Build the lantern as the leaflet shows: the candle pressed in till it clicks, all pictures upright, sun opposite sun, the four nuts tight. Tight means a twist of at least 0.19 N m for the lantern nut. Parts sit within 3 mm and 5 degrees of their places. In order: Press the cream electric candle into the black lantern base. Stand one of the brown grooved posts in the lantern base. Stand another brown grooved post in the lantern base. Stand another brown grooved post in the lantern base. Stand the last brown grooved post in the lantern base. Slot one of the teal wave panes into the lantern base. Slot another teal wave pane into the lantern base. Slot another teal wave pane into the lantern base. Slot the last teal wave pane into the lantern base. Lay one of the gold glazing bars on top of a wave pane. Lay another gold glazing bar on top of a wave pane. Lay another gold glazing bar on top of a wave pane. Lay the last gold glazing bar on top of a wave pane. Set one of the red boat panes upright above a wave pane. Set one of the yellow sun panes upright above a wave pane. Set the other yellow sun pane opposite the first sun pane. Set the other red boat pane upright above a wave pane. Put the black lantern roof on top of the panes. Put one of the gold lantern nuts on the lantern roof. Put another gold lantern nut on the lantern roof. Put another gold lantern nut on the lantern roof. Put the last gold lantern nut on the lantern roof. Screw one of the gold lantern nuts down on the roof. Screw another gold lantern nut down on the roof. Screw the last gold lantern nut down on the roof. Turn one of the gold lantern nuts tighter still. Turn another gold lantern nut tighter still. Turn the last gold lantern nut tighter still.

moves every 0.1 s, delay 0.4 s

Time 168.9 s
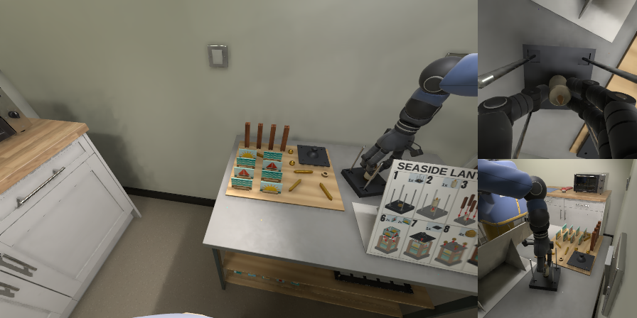C542 R637626377496600501401496486022t500478676i515522677m485523678e674505279

R499501499
R499499499
R499497499
R499496499
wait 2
Rt500510496i500492497m500491497
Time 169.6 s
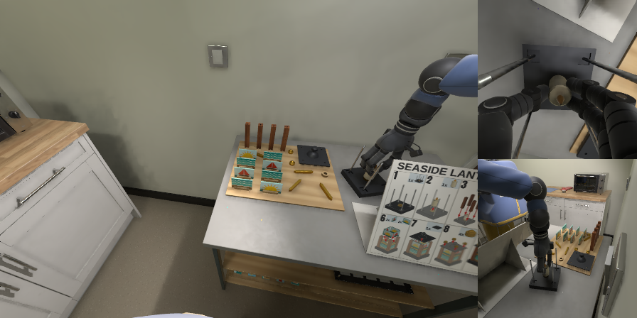C542 R637626378496600501401496486022t500478676i515522677m485523678e674505279

Rt500500499i500499500m500499500
Rt500499500i500501500m500501500
Rt500498500i500503500m500503500
Rt500497500i500504500m500504500
Rt500494500i500505500m500504500
Rt500495500i500503500
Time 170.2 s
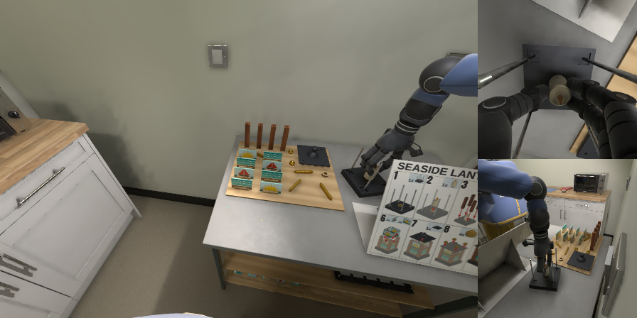C542 R637626377496600501401496486026t500476677i515523678m485524678e674505278

Rt500497500m500501500
R499495500
R499489499
R498478499
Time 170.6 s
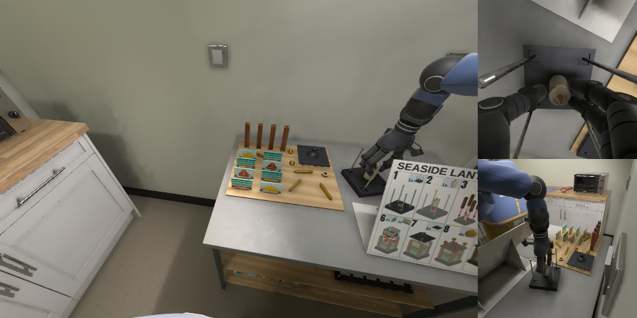C542 R637626377496600501401496486035t500471677i515528678m485529678e674505279

R498466499e496485495
R497455500e493479495
R495446503500499500500e491475495
R487443508500497500500e486473502
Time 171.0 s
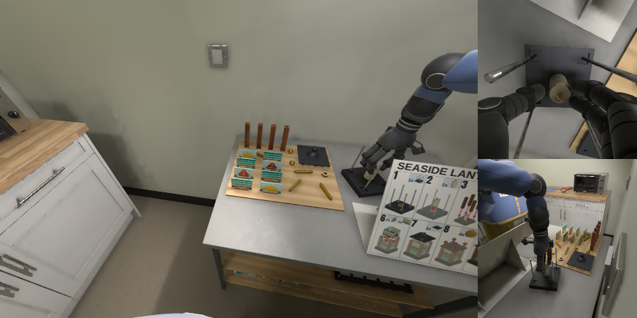C542 R636620377496600501401496486036t500470677i515528678m485529678e674503277

R478443514500494499500e478471511
R467449521499490499500
R457458528500487499500
R450471532500485499500
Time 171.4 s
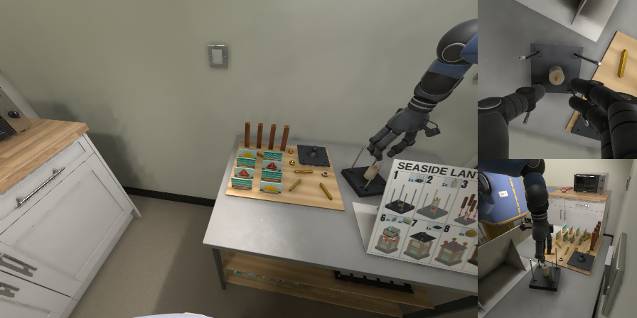C542 R635601379496600502401496484036t500470677i515528678m485529678e670492275

R447482534500484499500e459485540
R445492535500484499500e457490542
R444498536501484499500e457496542
R444505535501484499500e457502542
